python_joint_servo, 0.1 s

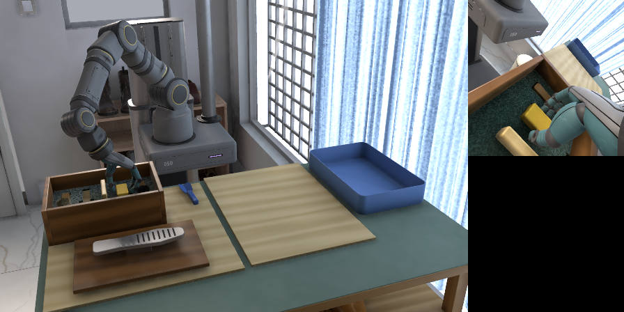R joints 62 35 29 94 7 72 -129, 386 -202 81, 1 -14 -99, 0 99 -14, 34, tips 13 16 105, 18 62 105, 4 63 105. Torso joints 510. Base. Camera 1516 -239 659, -87 27 -41, 31 95 -3
arm.servo_j([1.089, 0.615, 0.510, 1.634, 0.129, 1.259, -2.253])
arm.gripper.move(0.034)
arm.move_thumb(0.013, 0.016, 0.105)
arm.move_index(0.018, 0.062, 0.105)
arm.move_middle(0.004, 0.063, 0.105)
torso.move(0.510)
base.move(0.000, 0.000, 0.000)

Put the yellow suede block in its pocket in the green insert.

arm.servo_j([1.089, 0.612, 0.511, 1.640, 0.130, 1.256, -2.253])
arm.gripper.move(0.037)
arm.move_thumb(0.013, 0.015, 0.105)
arm.move_index(0.018, 0.066, 0.105)
arm.move_middle(0.004, 0.066, 0.105)
